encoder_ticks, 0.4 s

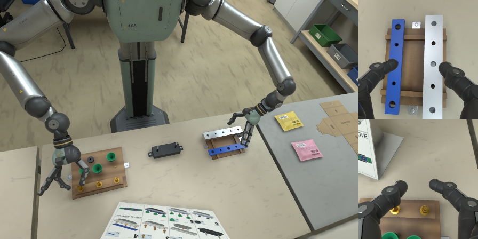R joints 29 66 -47 106 -21 -33 173, 655 -358 161, 79 6 -61, 9 -100 1, 29, tips 0 -24 145, 23 103 129, 0 22 147, -23 101 131. L joints 56 64 -63 71 -74 25 91, 537 383 127, 9 -61 -79, -99 2 -12, 56, tips 0 38 145, 23 -103 129, 0 -36 147, -23 -103 129. Torso joints 859. Base. Camera 910 -149 972, -47 27 -84, 27 95 15
2383,2802,1509,3251,1812,1674,4012,29,0,-24,145,23,103,129,0,22,147,-23,101,131,2682,2774,1336,2859,1209,2331,3078,56,0,38,145,23,-103,129,0,-36,147,-23,-103,129,859,0,0,2048

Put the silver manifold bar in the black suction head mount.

2353,2778,1526,3226,1835,1681,3987,28,0,-25,145,23,103,129,0,23,147,-23,102,129,2668,2760,1329,2831,1225,2332,3068,56,0,38,145,23,-103,129,0,-36,146,-23,-103,129,858,0,0,2048
